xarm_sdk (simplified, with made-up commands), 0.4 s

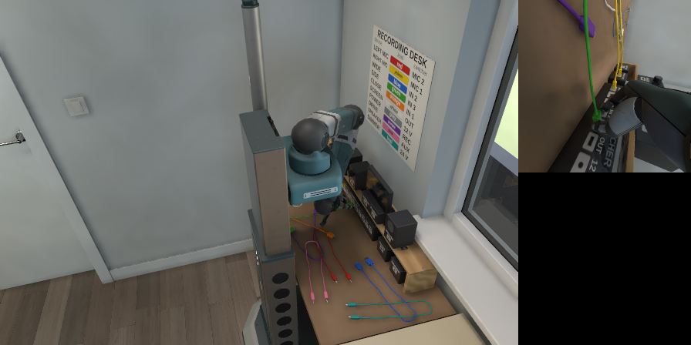R 292 191 46, 81 2 -59, -2 100 1, 6, tips 16 31 125, 20 60 127, 7 45 62. Base. Camera -256 -997 1219, 11 79 -60, 97 -21 -9
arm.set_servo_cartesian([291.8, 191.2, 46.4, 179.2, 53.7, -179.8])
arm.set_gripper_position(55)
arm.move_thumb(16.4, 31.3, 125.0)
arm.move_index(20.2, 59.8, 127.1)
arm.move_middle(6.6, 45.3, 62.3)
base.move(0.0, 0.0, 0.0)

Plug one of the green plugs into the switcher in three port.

arm.set_servo_cartesian([301.0, 189.5, 47.6, 197.4, 60.6, -158.5])
arm.set_gripper_position(0)
arm.move_thumb(20.5, 63.0, 111.9)
arm.move_index(21.2, 27.9, 112.1)
arm.move_middle(6.5, 45.4, 62.3)
base.move(-0.2, 0.0, 0.1)
